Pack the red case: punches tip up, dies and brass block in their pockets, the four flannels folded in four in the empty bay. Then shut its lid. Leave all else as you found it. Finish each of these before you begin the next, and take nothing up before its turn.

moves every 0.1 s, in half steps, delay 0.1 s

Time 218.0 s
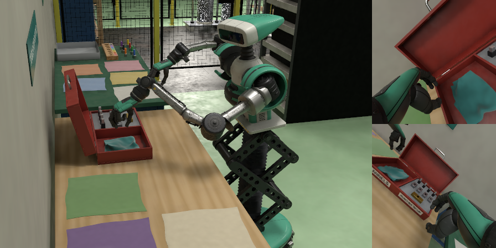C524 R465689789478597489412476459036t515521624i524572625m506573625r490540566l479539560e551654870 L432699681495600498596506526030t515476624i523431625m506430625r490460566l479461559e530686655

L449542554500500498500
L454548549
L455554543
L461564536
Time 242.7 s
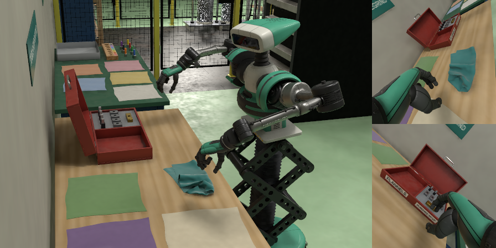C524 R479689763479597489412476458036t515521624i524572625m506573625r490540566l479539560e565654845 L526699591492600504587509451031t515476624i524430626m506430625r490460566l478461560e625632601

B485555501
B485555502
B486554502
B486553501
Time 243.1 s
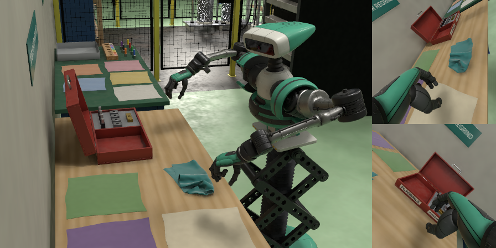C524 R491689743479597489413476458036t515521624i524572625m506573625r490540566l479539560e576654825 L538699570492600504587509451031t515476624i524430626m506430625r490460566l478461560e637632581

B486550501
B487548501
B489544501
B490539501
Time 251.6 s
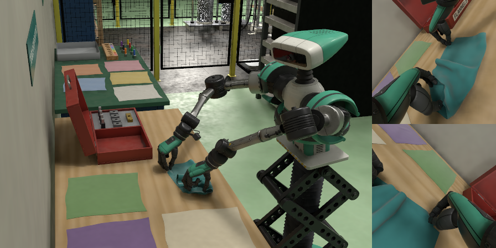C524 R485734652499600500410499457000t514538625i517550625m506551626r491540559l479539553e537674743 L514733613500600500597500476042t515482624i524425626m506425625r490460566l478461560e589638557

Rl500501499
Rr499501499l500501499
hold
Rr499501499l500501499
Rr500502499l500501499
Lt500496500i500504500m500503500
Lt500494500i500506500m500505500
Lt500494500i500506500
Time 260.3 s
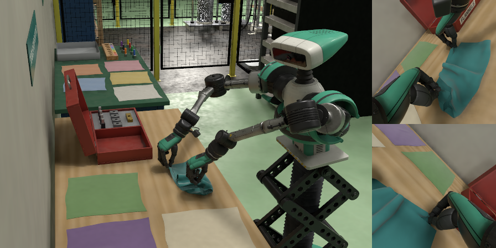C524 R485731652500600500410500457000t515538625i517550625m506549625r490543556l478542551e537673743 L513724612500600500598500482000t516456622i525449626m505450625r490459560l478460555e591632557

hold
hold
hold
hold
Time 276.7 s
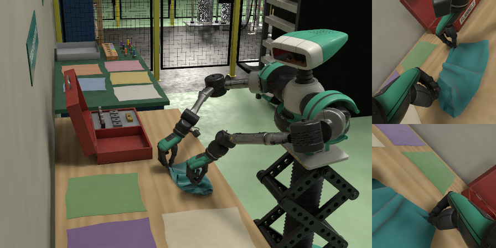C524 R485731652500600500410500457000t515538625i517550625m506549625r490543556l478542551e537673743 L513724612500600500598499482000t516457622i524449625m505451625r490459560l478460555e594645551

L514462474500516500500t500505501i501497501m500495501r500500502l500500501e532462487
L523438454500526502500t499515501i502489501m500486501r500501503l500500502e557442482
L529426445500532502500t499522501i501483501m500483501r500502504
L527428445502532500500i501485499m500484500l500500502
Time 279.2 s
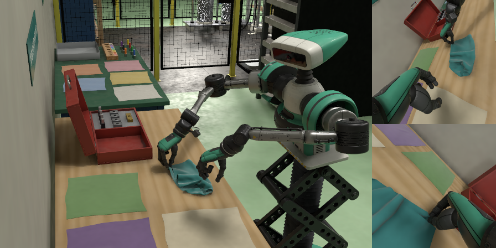C524 R485731652500600500410500457000t515538625i517550625m506548625r490543556l478542551e537673743 L526701579498600496588500452031t515476624i524430625m506430626r490460566l479461559e626640540

L544504422501502504500e570540491
L549510429505506505500e571550496
L550516442506510508500e566562501
L547522457510512510500
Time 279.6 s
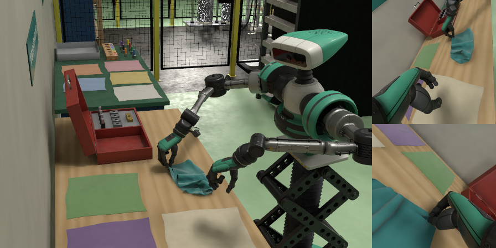C524 R485731652500600500410500457000t515538625i517550625m506548625r490543556l478542551e537673743 L535702563494600497587503450031t515476624i524430625m506430626r490460566l479461559e640648538

L539530474514514511500e549580509
L529536490518514510500e536586512
L515538506521512509500e515590514
L499534520521508505500e499580514
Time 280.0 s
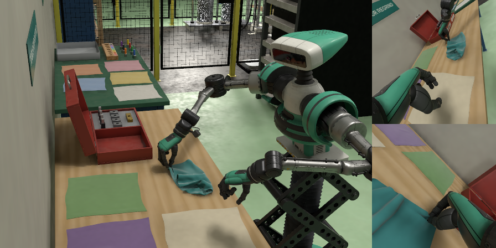C524 R485731652500600500410500457000t515538625i517550625m506548625r490543556l478542551e537673743 L543709557487599507581515444031t515476624i524430625m506430626r490460566l479461559e651664540

L491540529519506498500e482576514
L482536535518504494500e468570513
L472532543517504489500e456562513
L466532550515504487500
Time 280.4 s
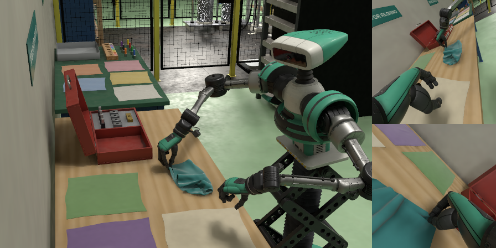C524 R485731652500600500410500457000t515538625i517550625m506548625r490543556l478542551e537673743 L542716563487597521578524442031t515476624i524430625m506430626r490460566l479461559e648680543

L460524559511508486500
L458518568507510487500e429536515
L454512574503514486500e423524513
L456508578499516487500e417514514
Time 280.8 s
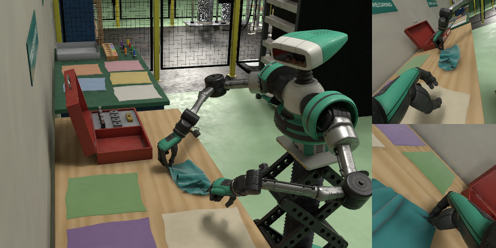C524 R485731652500600500410500457000t515538625i517550625m506548625r490543556l478542551e537673743 L534721575498595530577521440031t515476624i524430625m506430626r490460566l479461559e635690545

L455502580495516487500e414506515
L457496579491516488500e414498517
L461490573486518489500e414488517
L466488570481518492500e418478518
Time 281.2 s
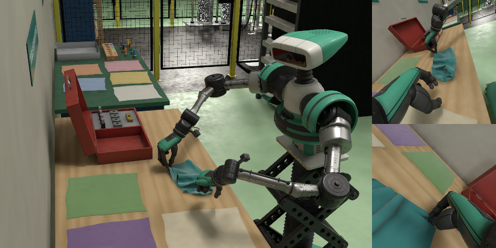C524 R485731652500600500410500457000t515538625i517550625m506548625r490543556l478542551e537673743 L526722591511596527572511431031t515476624i524430625m506430626r490460566l479461559e618692549

L467484562477516493500e422470519
L471482555475516494500e428464520
L475482548474514496500e432462521
L479480540474514498500e438458521
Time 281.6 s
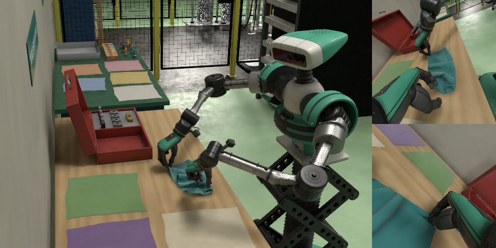C524 R485731652500600500410500457000t515538625i517550625m506548625r490543556l478542551e537673743 L519720603519598511563496422031t515476624i524430625m506430626r490460566l479461559e601686553

L480480532474512498500e446458521
L482480527473510500500e452458520
L483480521475508501500e459460519
L486482515477508501500e467464517
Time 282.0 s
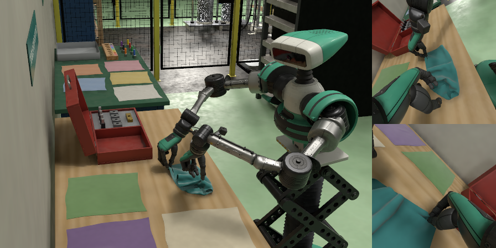C524 R485731652500600500410500457000t515538625i517550625m506548625r490543556l478542551e537673743 L515717609521597493556482419031t515476624i524430625m506430626r490460566l479461559e590678557

L490482510481506502500e474468515
L492484508483506502500e479472512
L493488505487504501500e484478509
L495492503491502502500e490486506
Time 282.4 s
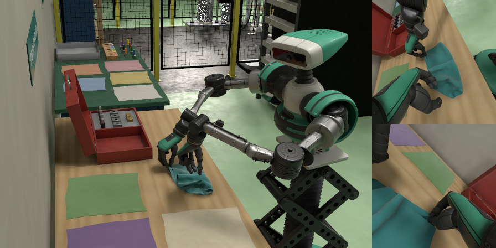C524 R485731652500600500410500457000t515538625i517550625m506548625r490543556l478542551e537673743 L512713611520595476552469421031t515476624i524430625m506430626r490460566l479461559e584671560

L498494502496500501500e495492503
hold
L500500500
hold
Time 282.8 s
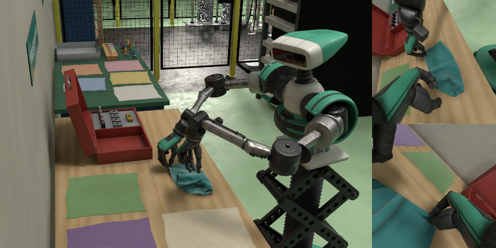C524 R485731652500600500410500457000t515538625i517550625m506548625r490543556l478542551e537673743 L512712611519594472552466422031t515476624i524430625m506430626r490460566l479461559e582669561

hold
hold
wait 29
L502520502
L501540506
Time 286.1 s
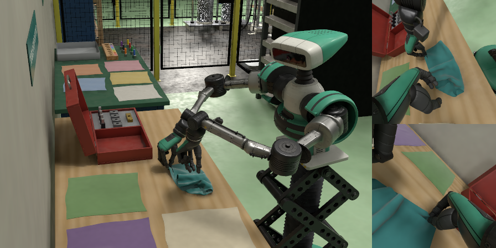C524 R485731652500600500410500457000t515538625i517550625m506548625r490543556l478542551e537673743 L511712611519594472552466422031t515476624i524430625m506430626r490460566l479461559e582669561

L503552507
L503552507
L501552504500502502500
L501550504
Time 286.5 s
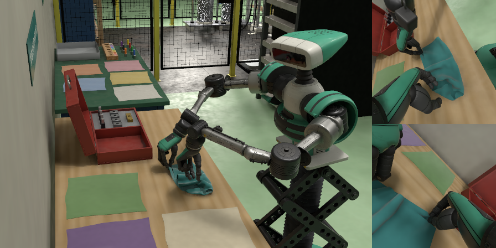C524 R485731652500600500410500457000t515538625i517550625m506548625r490543556l478542551e537673743 L512722612519594472552466422031t515476624i524430625m506430626r490460566l479461559e583673561

L500544502
L502538500
L500528500
L500520498
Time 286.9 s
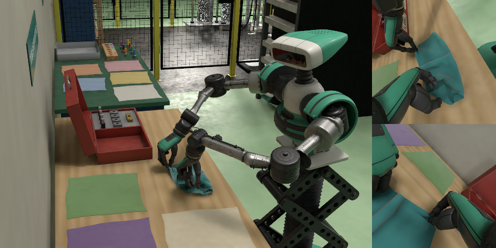C524 R485731652500600500410500457000t515538625i517550625m506548625r490543556l478542551e537673743 L512731613518594471551466421031t515476624i524430625m506430626r490460566l479461559e584677562

L500508500
hold
hold
hold
L505500497500498500500
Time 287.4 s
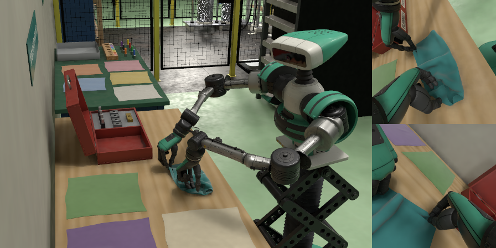C524 R485731652500600500410500457000t515538625i517550625m506548625r490543556l478542551e537673743 L511733613518594471551466421031t515476624i524430625m506430626r490460566l479461559e584678562

L508500492
L510500490
L508500492500500498500
L506500493
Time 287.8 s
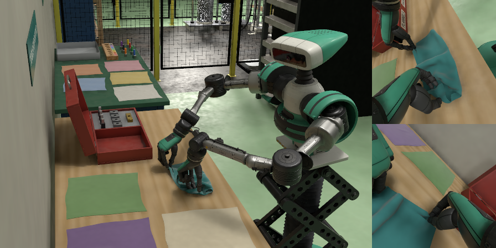C524 R485731652500600500410500457000t515538625i517550625m506548625r490543556l478542551e537673743 L513733611518594472552466422031t515476624i524430625m506430626r490460566l479461559e585678561

L503500497
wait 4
Li500501501
Lt500496500i500504500m500505499
Li500505500m500506500
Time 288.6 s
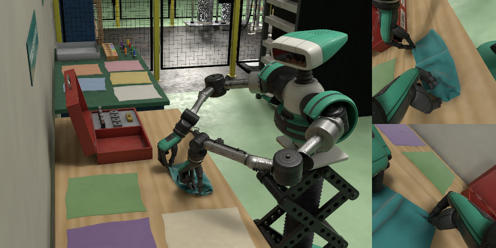C524 R485731652500600500410500457000t515538625i517550625m506548625r490543556l478542551e537673743 L513733611519594472552466422031t515476624i524431626m506430626r490460566l479461559e586678561

Lt500496500i500506500
Lt500496500i500505500m500505500
Li500505500m500505500
Lt500497500i500506500m500505500
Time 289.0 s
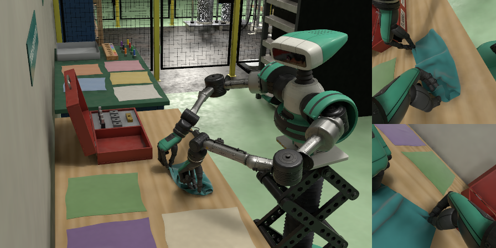C524 R485731652500600500410500457000t515538625i517550625m506548625r490543556l478542551e537673743 L513733611519594472552466422018t515471624i524438626m506437625r490460566l479461559e586678561

Lt500497500i500506500m500505500
Lt500496500i500506500m500505500
Lt500496500i500506500m500506500
Lt500496500i500506500m500506500
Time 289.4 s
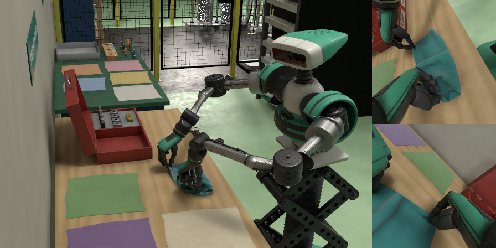C524 R485731652500600500410500457000t515538625i517550625m506548625r490543556l478542551e537673743 L513733611519594472552466422010t515468624i524444626m506443626r490460566l479461559e586678561

Lt500496500i500506499m500506500
Lt499496500i500506498m500506499
Lt499496500m500505499
Lt500495500
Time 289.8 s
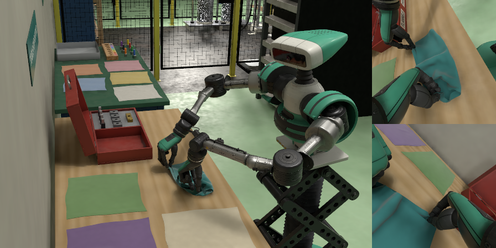C524 R485731652500600500410500457000t515538625i517550625m506548625r490543556l478542551e537673743 L513733611519594472552466422000t515464625i524451625m507450626r490460566l479461559e586678561

Lt501494500
Lt501493500
Lt501491498i499500500
Lt502480493i497506498m498510495r500499498l500500499
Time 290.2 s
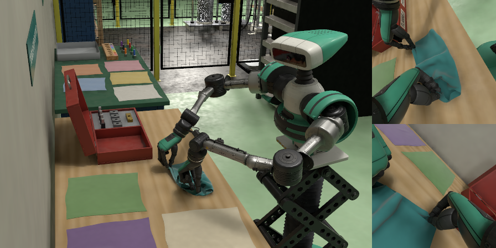C524 R485731652500600500410500457000t515538625i517550625m506548625r490543556l478542551e537673743 L513733611519594472552466422000t515462626i525451625m507450626r490460566l479461559e586678561

Lt504468485i495513495m497517491r500500497l500500497
Lt505463480i494517492m497520488l501500497
Lr500500497
Lr500500497l501499498
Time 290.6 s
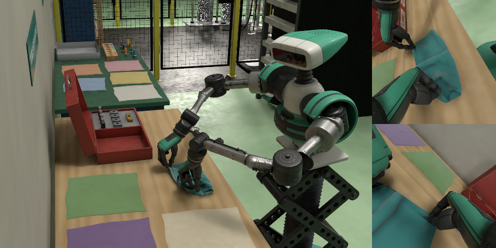C524 R485731652500600500410500457000t515538625i517550625m506548625r490543556l478542551e537673743 L513733611519594472552466422000t515457624i525453625m506452626r490460564l479461557e585678561

Li494516492l500500498
Lr500500497l500500498
Ll500500498
Lr500499497l500499498
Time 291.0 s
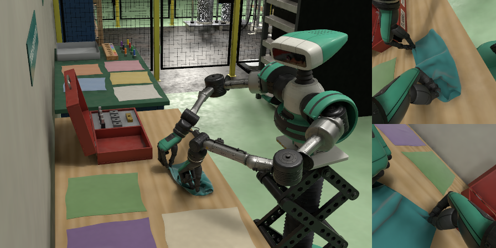C524 R485731652500600500410500457000t515538625i517550625m506548625r490543556l478542551e537673743 L513733611519594472552466422000t515457624i524452625m506452626r490460560l479460554e586678561

Ll500499498
Lr500499498l500499498
hold
Lr499499499l500499499
hold
Lr500499499
Lr500499499
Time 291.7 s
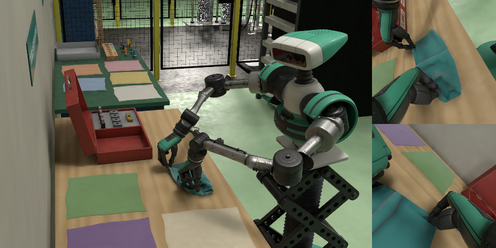C524 R485731652500600500410500457000t515538625i517550625m506548625r490543556l478542551e537673743 L513733611519594472552466422000t515457624i524452625m506452626r490458556l478458551e586678561

hold
Lr500499499
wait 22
R504490501 L502490500500508500500
R508480502500502500500 L502482500500516500500
R511466505500504500500 L504470499500526500500
R513458507500504500500 L506464499500534500500
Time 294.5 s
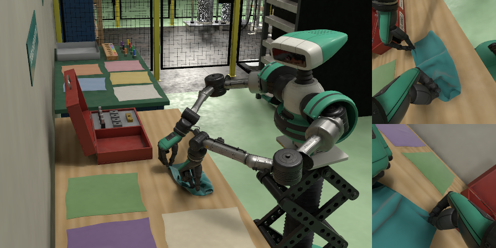C524 R486729652500600500409500458000t515538625i517550625m506548625r490543556l478542551e537672744 L513731611518594471548466419000t515457624i524452625m506452626r490457556l478458551e585678561

R517454506 L506456499500538502500
R519454506500504500500 L508456500500538502500
R523456507 L511456498500538500500
R523456507500506500500 L511454498500538500500
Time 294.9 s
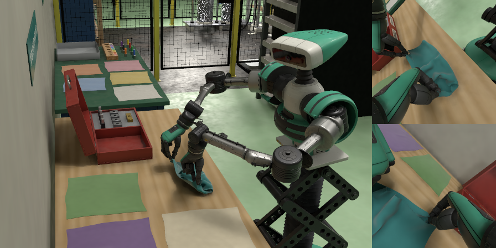C524 R489721654500600500408500460000t515538625i517550625m506548625r490543556l478542551e538669746 L515723610509594467527466410000t515457624i524452625m506452626r490457556l478458551e584675561

R525458508 L513452499500538500500
R527458508500506500500 L515454499500538500500
R527458508 L515452499500538498500
R524458510500504498500 L516452502500538498500
